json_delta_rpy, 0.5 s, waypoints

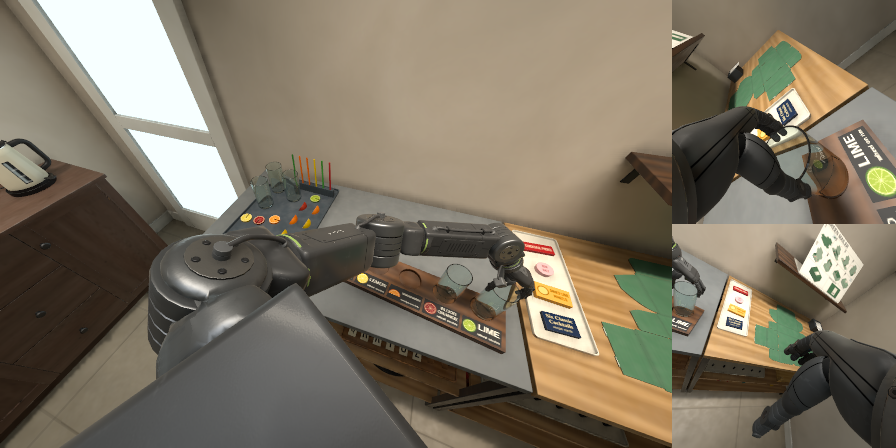R 388 -391 1310, 0 0 -100, 100 0 0, 81, tips 13 -10 103, 18 89 104, 3 90 105, -11 90 102, -24 88 86. L 632 -30 1005, 0 0 -100, -59 80 0, 66, tips 13 0 105, 19 -79 105, 5 -79 105, -8 -36 47, -19 -35 43. Base. Head 50 48. Camera 105 58 1586, 43 51 -74, 76 -64 0

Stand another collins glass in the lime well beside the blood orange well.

{"right": {"position": {"x": -0.2, "y": -0.1, "z": 0.0}, "rotation": {"roll": 0.0, "pitch": -0.1, "yaw": 0.0}}, "left": {"position": {"x": -0.2, "y": 0.2, "z": -9.5}, "grip": 0.90, "thumb": {"thumb_x": 0.1, "thumb_y": 3.7, "thumb_z": -0.2}, "index": {"index_x": 0.3, "index_y": -4.2, "index_z": 0.0}, "middle": {"middle_x": 0.0, "middle_y": -4.1, "middle_z": 0.1}, "ring": {"ring_x": -0.1, "ring_y": 0.3, "ring_z": -0.1}, "little": {"little_x": 0.4, "little_y": 0.4, "little_z": 0.4}}, "base": {"forward": -0.1, "left": 0.1, "turn_left": 0.0}}
